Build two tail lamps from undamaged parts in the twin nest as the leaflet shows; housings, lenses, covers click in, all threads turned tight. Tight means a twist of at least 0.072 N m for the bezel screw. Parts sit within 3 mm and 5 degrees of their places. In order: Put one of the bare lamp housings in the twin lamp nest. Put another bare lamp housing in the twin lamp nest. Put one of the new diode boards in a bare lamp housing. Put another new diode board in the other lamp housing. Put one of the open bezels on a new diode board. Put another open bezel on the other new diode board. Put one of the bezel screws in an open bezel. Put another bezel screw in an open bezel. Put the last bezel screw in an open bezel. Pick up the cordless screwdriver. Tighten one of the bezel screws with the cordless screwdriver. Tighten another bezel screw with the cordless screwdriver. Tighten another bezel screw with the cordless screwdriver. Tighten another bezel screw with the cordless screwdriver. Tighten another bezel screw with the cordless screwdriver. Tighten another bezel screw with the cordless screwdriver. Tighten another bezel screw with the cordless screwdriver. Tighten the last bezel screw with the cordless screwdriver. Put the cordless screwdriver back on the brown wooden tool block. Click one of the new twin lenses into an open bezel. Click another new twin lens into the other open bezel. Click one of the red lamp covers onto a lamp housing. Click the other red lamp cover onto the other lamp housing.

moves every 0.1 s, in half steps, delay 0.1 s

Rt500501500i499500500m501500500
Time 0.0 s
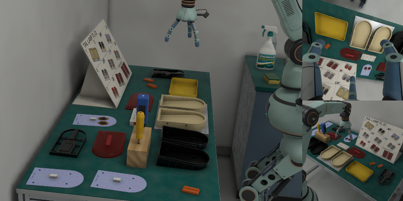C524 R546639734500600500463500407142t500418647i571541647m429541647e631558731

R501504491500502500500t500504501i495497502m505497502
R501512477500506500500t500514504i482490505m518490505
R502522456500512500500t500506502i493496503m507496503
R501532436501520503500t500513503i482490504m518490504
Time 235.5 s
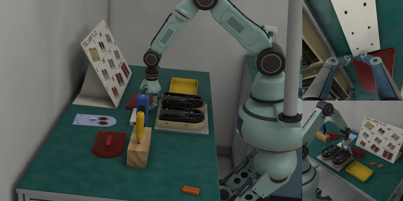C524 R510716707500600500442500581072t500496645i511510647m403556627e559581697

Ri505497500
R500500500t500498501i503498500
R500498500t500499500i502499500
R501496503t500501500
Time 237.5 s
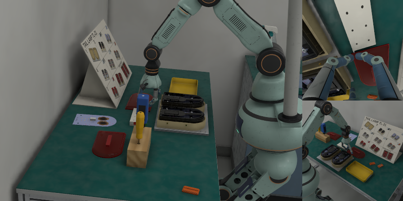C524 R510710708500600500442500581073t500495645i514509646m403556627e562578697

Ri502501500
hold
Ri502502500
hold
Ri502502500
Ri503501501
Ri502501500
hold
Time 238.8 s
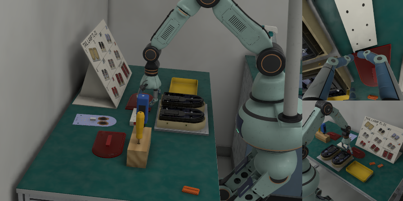C524 R511712708504600500442502581077t500495645i519511646m403556627e560580697

R502514501
R500512500
R499510497
R499508494
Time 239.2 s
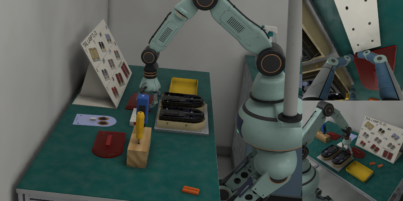C524 R511715708505600500442503581077t500495645i519511646m403556627e559582698

R499506494
R500504493i502500501
R500504493i504499502
R500504493i505497502
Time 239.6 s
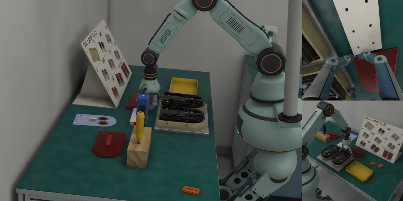C524 R511716707505600500442503581077t500495645i517514646m403556627e558583697

Ri506497502
Ri507498502
Ri508498501
Ri507498501
Ri506498500
hold
Ri507498501
hold
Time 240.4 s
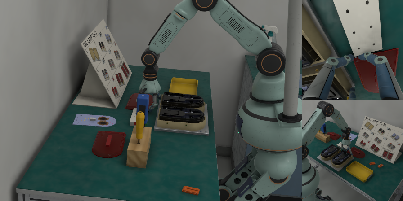C524 R511716707505600500442503581077t500495645i516515646m403556627e558583697

Ri505497502
Ri504498501
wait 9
R500502500
hold
hold
hold
Ri500493501
hold
hold
hold
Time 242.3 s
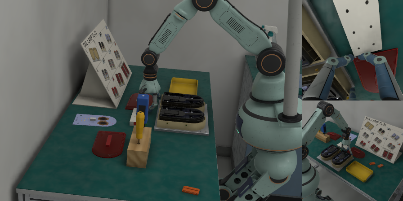C524 R511716707505600500442503581076t500495645i515513647m403556627e558583697

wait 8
Ri498490501
Ri499489501
hold
Ri500491499
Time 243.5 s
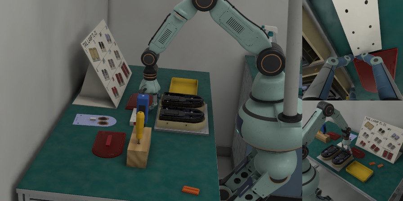C524 R510716707505600500442503581073t500495645i513510649m403556627e558583697

hold
hold
hold
hold
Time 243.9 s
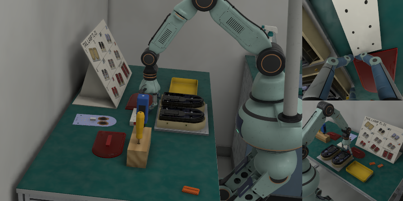C524 R510716707505600500442503581072t500495645i512510648m403556627e558583697

hold
R503500499i501496500
R503498502
R502496504
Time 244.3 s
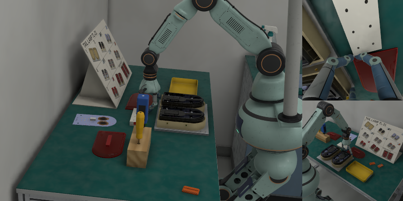C524 R511716707505600500442503581072t500495645i512509648m403556627e558583697

R501492503
R499490502
R500488500i500498500
R500484500
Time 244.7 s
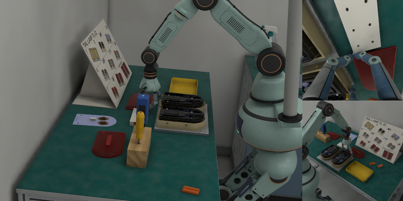C524 R511714708505600500442503581071t500495645i513506648m403556627e559581697

R502484501i500498500
R500486500
R500488500
hold
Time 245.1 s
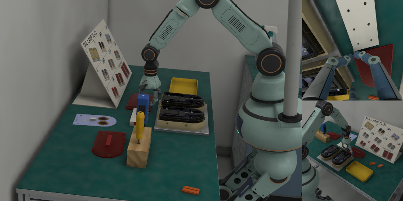C524 R511710708505600500442503581071t500496645i513504648m403556627e561579697

R500496500
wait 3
Ri501502500
Ri501503500
Ri501503500
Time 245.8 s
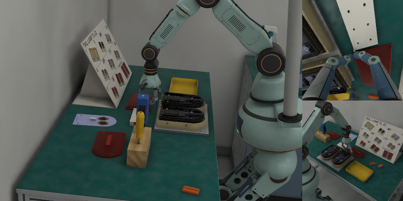C524 R511710708505600500442503581071t500496645i513505648m403556627e561579697

Ri501503500
Ri501502500
Ri502502500
hold
Ri502501500
Ri502501500
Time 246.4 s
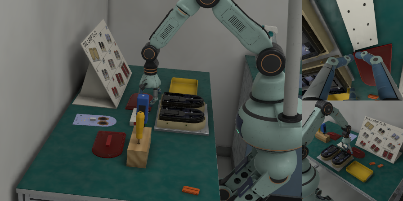C524 R511710708505600500442503581074t500495645i516509648m403556627e561579697

Ri502501500
Ri502501500
Ri502501500
R499500502500498500500i503502499
R499496504500492500500
R500490507498484499500
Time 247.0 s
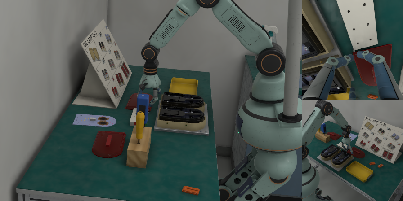C524 R511710708505600500440503580077t500495645i519511647m403556627e561579697

R500482512497472498500
R501476517497460498500
R500470522497450498500
R498466525494444498500
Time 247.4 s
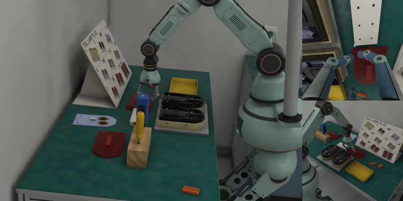C524 R511705712507600499420506559077t500495645i520511647m403556627e563577699

R498464525494440498500
R500466526494438498500
R500466526494438498500
R499464528494440498500
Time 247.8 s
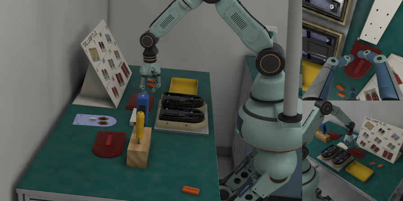C524 R511697717509600497402509517077t500495645i520512647m403556627e566575701

R499464523492438497500
R498464518491438499500
R497464512493438500500
R497464505493438500500
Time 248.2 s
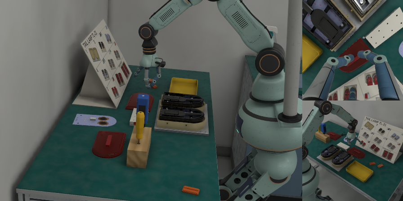C524 R510689721510599496405509471077t500495645i520512647m403556627e569573702

R497464498491438499500
R495466492491438499500
R494466484490438501500
R494464480490438501500
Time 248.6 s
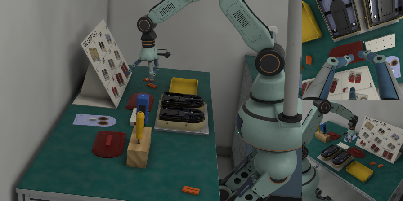C524 R509680719513599494433504426077t500495645i520512647m403556627e570571701

R494464477490438501500
R494466472490440501500
R494476470490440501500
R493488471489438502500
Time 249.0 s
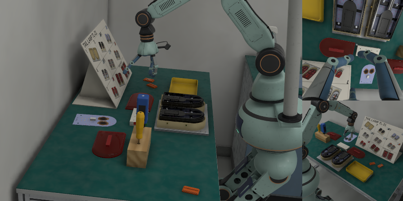C524 R508674714515599493467499405077t500495645i520512647m403556627e572569698

R491514473487440501500
R491542473487442501500
R494576477492452502500
R497596483493464503500
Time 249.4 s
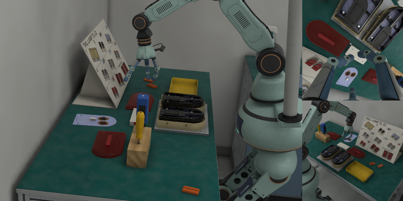C524 R506682708517598492509490401077t500495645i520512647m403556627e567573697

R499606490494476501500
R499602494497488501500
R499590497499494502500
R500572500
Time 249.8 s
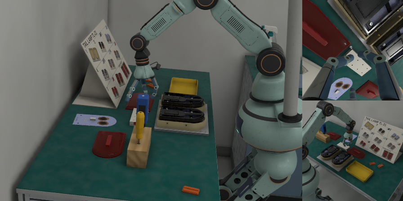C524 R506704706518598491521487403077t500495645i520512647m403556627e558584699

R502546501
R500528500
R500514500
hold
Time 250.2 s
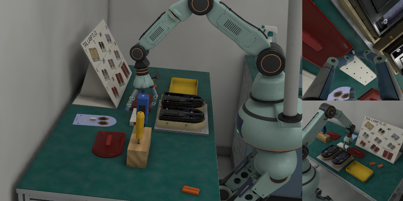C524 R506712706518598491521488403077t500495645i520512647m403556627e555588699

hold
R500500500
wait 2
R500506500
R502512501
R502514501
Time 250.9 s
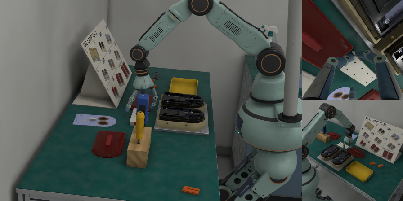C524 R507713706517598491521488403077t500495645i520512647m403556627e554588699

R502512501
R500510500
R500510500
R498508499
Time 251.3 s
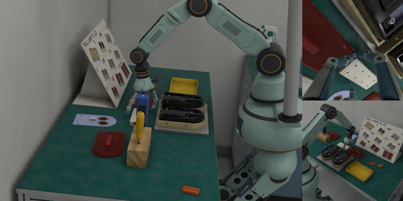C524 R507715707517598491521488403077t500495645i520512647m403556627e553590700

R498506499
Rt500498501
R500502500
Rt500497501
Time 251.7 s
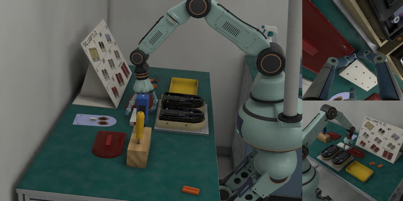C524 R507716706517598491521488403078t500495645i520512647m403556627e553590700

hold
Rt500497501
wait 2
Rt500499501i499499501
Ri499499500
Rt500500501
Ri499499500
Ri499500500
Rt500498500
Ri499500500
Rt500499500
Rt500498500i499499500
Rt500498501i499499500
Rt500499501i499499500
Rt500501500i499499500
Rt500499501i499499500
Rt500500501
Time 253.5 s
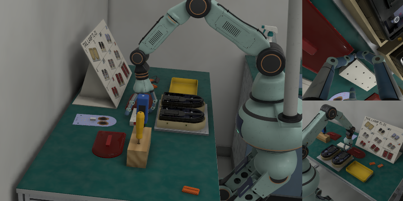C524 R507716706517598491521488403075t500495645i517509647m403556627e553590700

Ri499500500
Ri499500500
Rt500499500i499500500
Ri499499500
Ri499499500
Ri499499500
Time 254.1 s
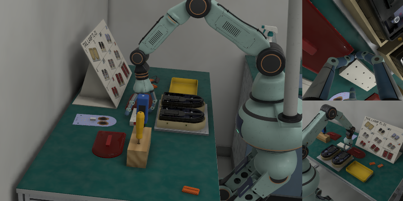C524 R507716706517598491521488403074t500495645i516509647m403556627e553590700

Ri499499500
hold
Rt500499500i499500500
Ri499500500
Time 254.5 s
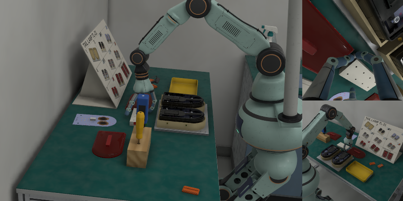C524 R507716706517598491521488403073t500495645i515508647m403556627e553590700

hold
Ri499499500
Rt500499501
hold
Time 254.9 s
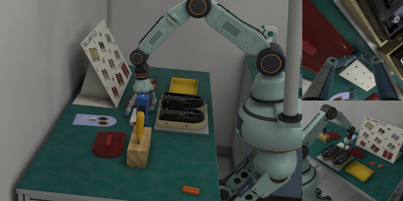C524 R507716706517598491521488403073t500495645i514508648m403556627e553590700

Rt500500501i499500500
hold
hold
R500498500i499499500
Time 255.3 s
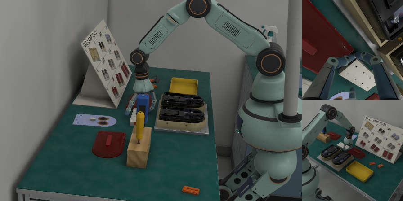C524 R507716706517598491521488403073t500495645i514508648m403556627e553590700

R500496500t500499499
R502492501
R502490501t500500499
R499486502
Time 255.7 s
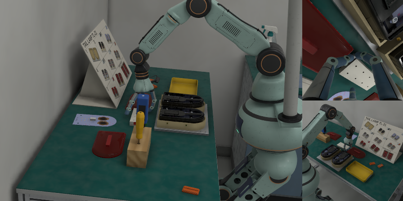C524 R507715707517598491521488403073t500495645i513508648m403556627e554589699

R500486500t500501500i499499500
R500484500
R500484500
R500488500t500502500i499500500
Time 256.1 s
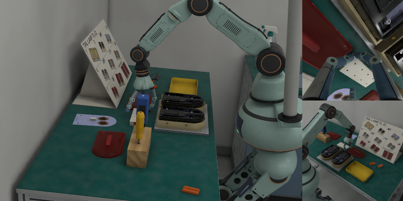C524 R507712707517598491521488403072t500495645i513507648m403556627e555587699

R500492500
R500494500t500501500
R500496500t500499500
hold
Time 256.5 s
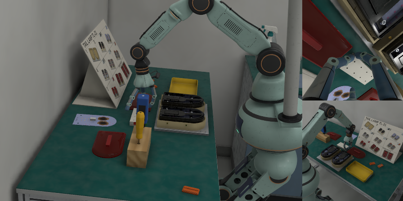C524 R507710707517598491521488403072t500496645i513508648m403556627e556586699

Rt500498500
hold
Ri499500500
Rt500501500
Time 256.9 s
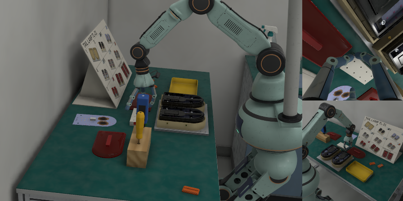C524 R507710707517598491521488403073t500494645i513508648m403556627e556586699

Ri499500500
hold
hold
R499486497500502500500
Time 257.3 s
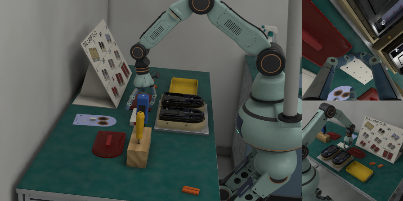C524 R507710707517598491521488403073t500495645i513508649m403556627e556586699

R495474492502508501500
R483470475506526502500i499500500
R472474455508544503500
R465482444509554504500
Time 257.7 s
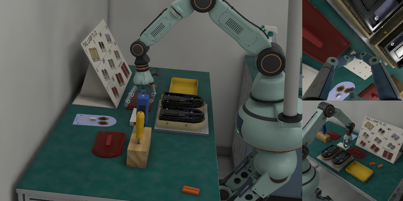C524 R504705703515599492508491401073t500495645i512508649m403556627e557583696

R463492440509560504500
R459500438508562505500i499500500
R461506436507564507500
R462508437506564506500
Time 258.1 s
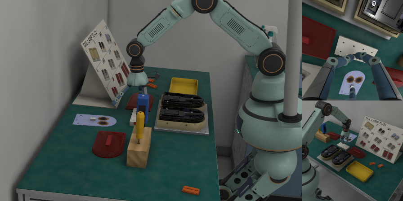C524 R495704690508599494463498407072t500495645i512509649m403556627e556584689

R463510440506560506500
R466516447503554507500
R472518458501544506500
R483518475501528503500
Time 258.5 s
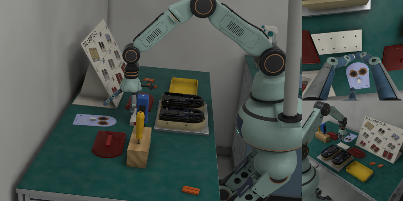C524 R488706677502600496428498430072t500495645i512509649m403556627e553588683

R492516487501514503500
R496512495
hold
R500502500
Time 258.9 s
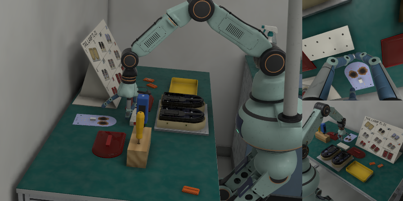C524 R486709675500600496422498438072t500495645i512509649m403556627e552590682

hold
hold
hold
R502506501
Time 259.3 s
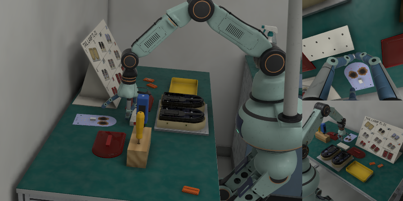C524 R486710675500600496422497438072t500495645i512509649m403556627e552590682

R503512499500502500500
R506512499
R506508499500500500500
R507504500
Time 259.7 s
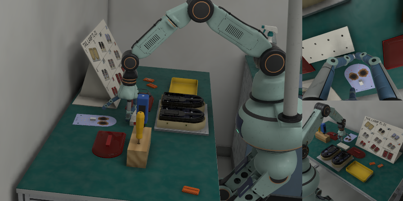C524 R487712675500600496421498438072t500495645i512509649m403556627e552591682

R508502498
R508500498
R510500499
R510500499
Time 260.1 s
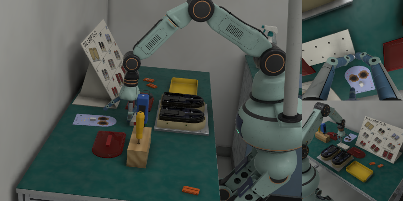C524 R488712674500600496421497438072t500495645i512509649m403556627e552590681

R507500500
R507500500
R510500499
R510500499
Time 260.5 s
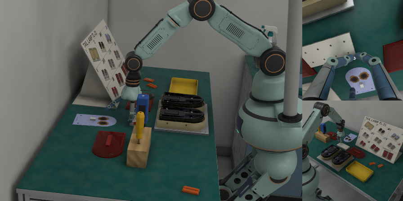C524 R490712674500600496421497438072t500495645i512509649m403556627e553588681

R508500498
R508502498
R508502498
R507502500
